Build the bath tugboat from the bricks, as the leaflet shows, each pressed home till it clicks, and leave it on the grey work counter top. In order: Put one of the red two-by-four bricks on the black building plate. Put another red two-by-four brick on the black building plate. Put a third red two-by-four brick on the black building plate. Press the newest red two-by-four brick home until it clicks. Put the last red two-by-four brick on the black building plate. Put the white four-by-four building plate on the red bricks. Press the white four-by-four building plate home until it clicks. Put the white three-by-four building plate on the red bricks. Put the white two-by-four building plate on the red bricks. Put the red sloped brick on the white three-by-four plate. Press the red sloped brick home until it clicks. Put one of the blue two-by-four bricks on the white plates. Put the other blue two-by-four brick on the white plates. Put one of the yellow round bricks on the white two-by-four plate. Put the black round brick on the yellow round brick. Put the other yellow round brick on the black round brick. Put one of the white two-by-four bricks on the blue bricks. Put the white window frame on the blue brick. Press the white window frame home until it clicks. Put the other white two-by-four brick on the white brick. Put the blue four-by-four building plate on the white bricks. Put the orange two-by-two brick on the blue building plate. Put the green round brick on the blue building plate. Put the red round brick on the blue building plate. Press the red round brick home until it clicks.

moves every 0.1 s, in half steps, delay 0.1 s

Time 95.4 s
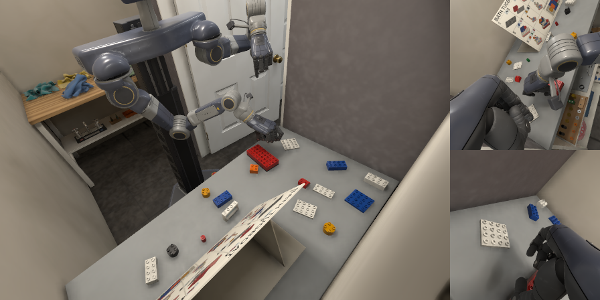C542 R529650422517598492590481460020t516521607i517571608m506543574r490540566l479539560e429641452 L521594465500600499497501600000t521456580i517452625m506457575r490459566l477462559e528586551

R551504514500464500500t500501500i500500501m501500500r499500500l501500500 L507518583502496499500
R547506511499464498500t501500500i500498500r499500500l500500501 L505516556502496499500
R540508510501464497500t500494502i499506503r500500502 L501508523
R533510508502464499500t500497501
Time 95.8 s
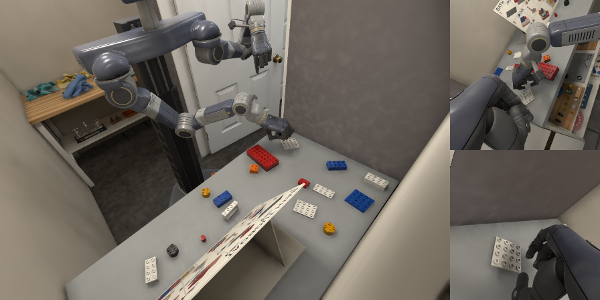C542 R541651425519598497597481486012t517527605i518566606m507543574r490540565l479539559e437637449 L523597481501600499494501600000t521456580i517452625m506457575r490459566l477462559e514599561

R526512507502464499500
R517510504501472497500
R505504502499488498500
hold
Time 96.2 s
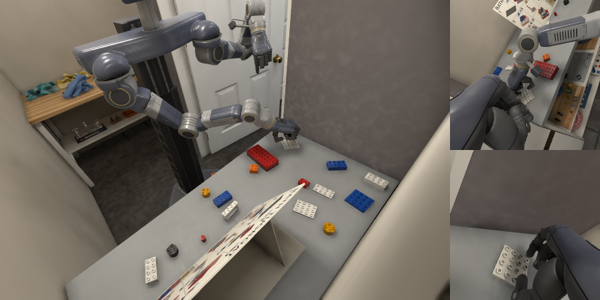C542 R547653426520598502598480508017t517525606i517570608m507543574r490540566l479539560e443634444 L523597480500600500494500600000t521456580i517452625m506457575r490459566l477462559e513599561

hold
hold
R494518500
R491536499500498500500
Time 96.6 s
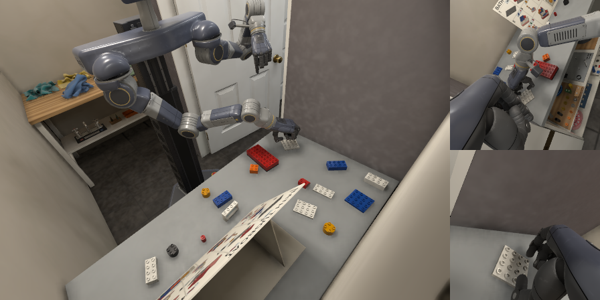C542 R547654426520598502598480508017t517525606i517570608m507543574r490540566l479539560e443634444 L523597481500600500494500600000t521456580i517452625m506457575r490459566l477462559e513599561

R494536500e488510503
R496528500e493506505
R496520501
R496514501
